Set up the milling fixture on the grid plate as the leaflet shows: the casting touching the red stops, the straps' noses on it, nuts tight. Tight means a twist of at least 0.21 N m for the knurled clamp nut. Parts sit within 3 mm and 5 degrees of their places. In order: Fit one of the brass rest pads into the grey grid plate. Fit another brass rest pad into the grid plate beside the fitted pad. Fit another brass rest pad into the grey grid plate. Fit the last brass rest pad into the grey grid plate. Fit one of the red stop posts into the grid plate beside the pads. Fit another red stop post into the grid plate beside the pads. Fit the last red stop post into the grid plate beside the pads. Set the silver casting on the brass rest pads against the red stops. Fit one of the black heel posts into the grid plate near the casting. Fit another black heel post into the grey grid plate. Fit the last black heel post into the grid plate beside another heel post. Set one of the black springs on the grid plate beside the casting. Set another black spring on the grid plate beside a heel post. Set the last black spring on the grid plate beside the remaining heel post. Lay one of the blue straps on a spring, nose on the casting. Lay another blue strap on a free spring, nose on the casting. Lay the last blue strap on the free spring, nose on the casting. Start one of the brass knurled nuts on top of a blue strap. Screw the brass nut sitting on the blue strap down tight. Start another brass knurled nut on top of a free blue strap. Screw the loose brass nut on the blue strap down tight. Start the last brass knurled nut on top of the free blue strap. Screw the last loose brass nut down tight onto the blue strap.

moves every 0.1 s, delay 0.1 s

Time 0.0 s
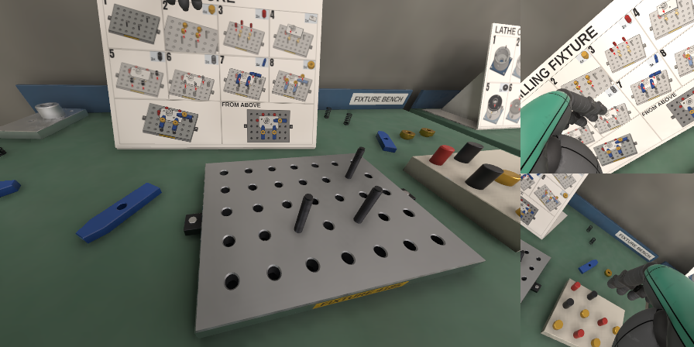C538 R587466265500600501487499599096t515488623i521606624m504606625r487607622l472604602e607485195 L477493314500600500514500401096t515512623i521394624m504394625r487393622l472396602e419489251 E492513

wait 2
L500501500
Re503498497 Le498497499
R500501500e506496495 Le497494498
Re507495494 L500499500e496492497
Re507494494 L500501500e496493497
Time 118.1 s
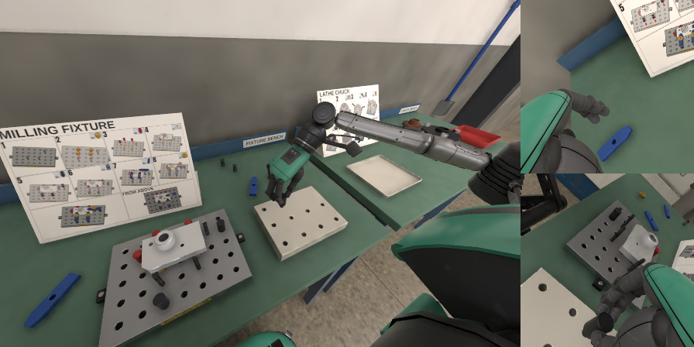C540 R518588329501600501418501443014t515533623i523562625m506562624r490543556l478542551e605542299 L367578253500600500560500420095t515508624i523398625m506398626r490460566l478460559e397542151 E474535

E513500
E541500
E575500
E604500
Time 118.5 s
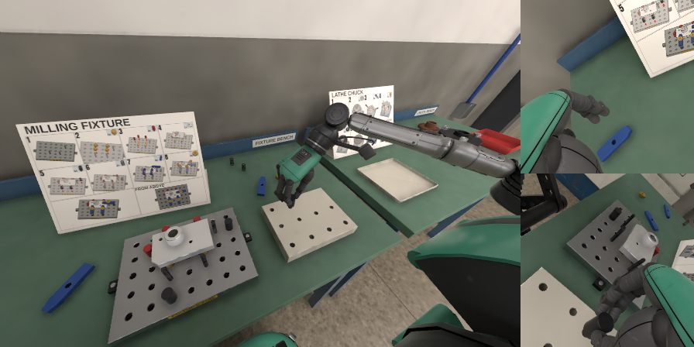C540 R528588327500600501413501451014t515533623i523562625m506562624r490543556l478542551e611542289 L370577265500600500552500415095t515508624i523398625m506398626r490460566l478460559e390542161 E479535

E618500
E614500
E592500
E558500
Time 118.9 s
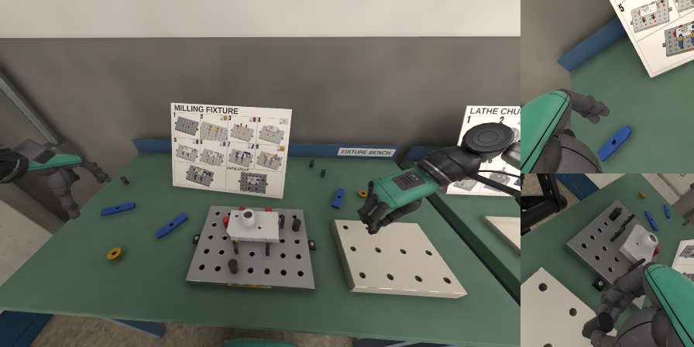C541 R571588302501600500400501497014t515533623i523562625m506562624r490543556l478542551e627542230 L403577321500600500507500400095t515508624i523398625m506398626r490460566l478460559e373542219 E506535

hold
hold
hold
hold
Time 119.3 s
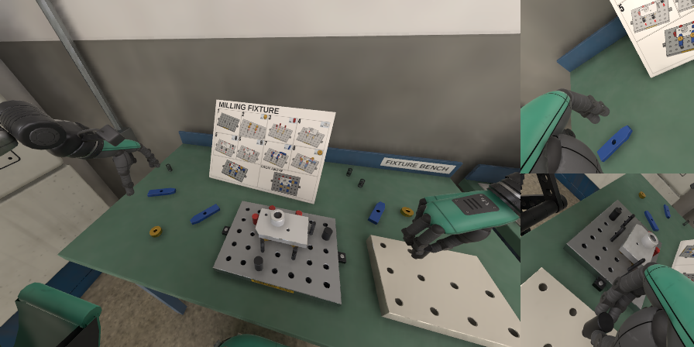C541 R582588291501600500401501512014t515533623i523562625m506562624r490543556l478542551e627542212 L418577334500600500492500400095t515508624i523398625m506398626r490460566l478460559e373542237 E515535

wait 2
R488500499500499500500
R474502498
R460503498500498500500
R451503497500497500500
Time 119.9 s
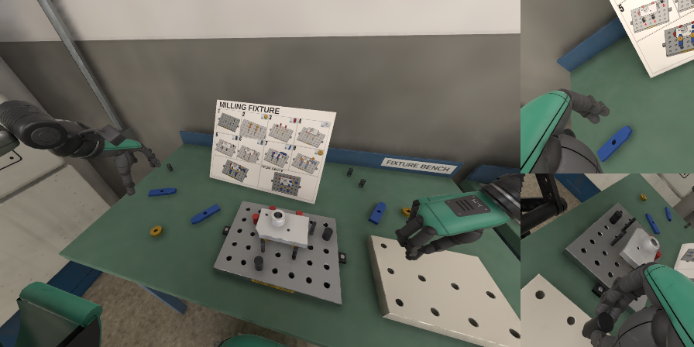C540 R574589291501600500401501511014t515533623i523562625m506562624r490543556l478542551e627543215 L418577334500600500492500400095t515508624i523398625m506398626r490460566l478460559e373542237 E515535

R447504497500497500500
R447504496500497500500t503517494m499494498
R447504496500497501500
R447504496500497501500e491510533
